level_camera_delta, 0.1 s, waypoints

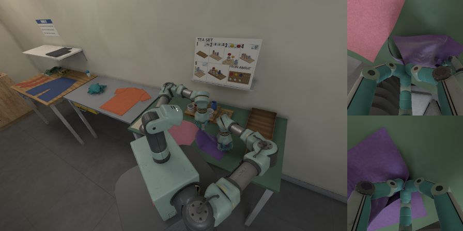R 226 879 621, 8 100 -4, -2 -4 -100, 0, tips 0 -10 142, 5 4 141, -5 4 141. L 92 748 699, 0 100 0, 88 0 48, 0, tips 0 8 143, 6 -4 142, -4 -1 140. Base. Camera 892, -8 66 75, 99 13 0

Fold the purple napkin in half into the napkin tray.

R498503500500500500521t500521486i475485477m525484478 L499500501500500501526t500477484i473517475m524513479 B500500500
